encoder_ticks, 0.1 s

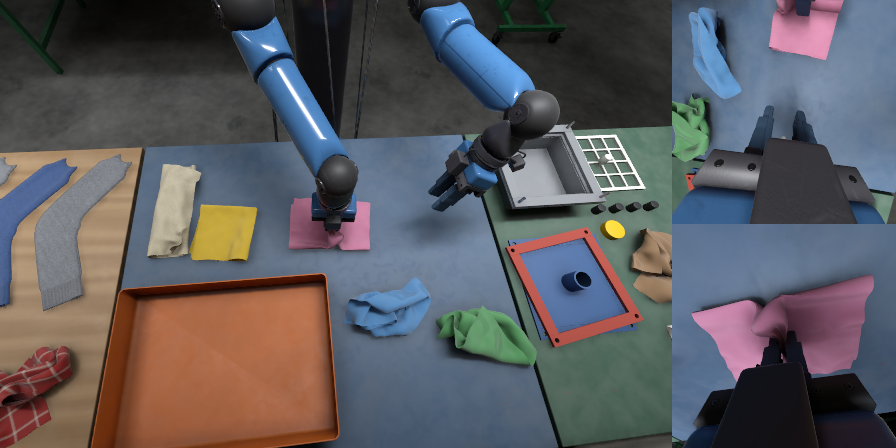R joints -34 20 50 0 -70 35, 451 38 14, 0 0 -100, -1 -100 0, 12. L joints 21 -3 101 23 -94 -111, 436 262 142, 19 -34 -92, -98 1 -21, 30. Torso joints 840. Base. Camera 738 10 704, -39 5 -92, 0 100 6
1658,2279,2622,2049,1246,2442,12,2291,2012,3197,2310,976,781,30,840,0,0,2048

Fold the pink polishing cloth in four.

1657,2278,2619,2049,1250,2443,6,2291,2013,3196,2310,976,782,30,840,0,0,2048
